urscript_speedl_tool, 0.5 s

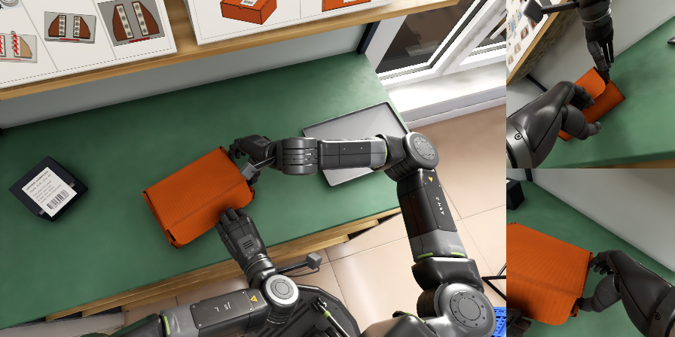R -7 715 303, -24 96 -17, -49 3 87, 68, tips 16 6 124, 22 90 125, 4 87 125, -13 88 122, -27 90 109. L -10 730 159, -20 90 38, 42 43 -80, 37, tips 15 -21 124, 21 -72 125, 4 -73 126, -13 -75 122, -27 -75 109. Base. Camera 1652, 3 92 39, 100 -3 0

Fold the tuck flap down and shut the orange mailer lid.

speedl(in_tool([0.000, 0.000, 0.000, 0.00, 0.00, 0.00]), a=5) # right
rq_move(82) # right
set_thumb([0.000, 0.000, 0.000]) # right
set_index([0.000, 0.000, 0.000]) # right
set_middle([0.000, 0.000, 0.000]) # right
set_ring([0.000, 0.000, 0.000]) # right
set_little([0.000, 0.000, 0.000]) # right
speedl(in_tool([-0.007, -0.070, -0.007, 0.00, 0.00, 0.00]), a=5) # left
rq_move(149) # left
set_thumb([0.000, 0.000, 0.000]) # left
set_index([0.000, 0.000, 0.000]) # left
set_middle([0.000, 0.000, 0.000]) # left
set_ring([0.000, 0.002, 0.000]) # left
set_little([0.000, 0.000, 0.000]) # left
set_base([0.000, 0.000, 0.000])
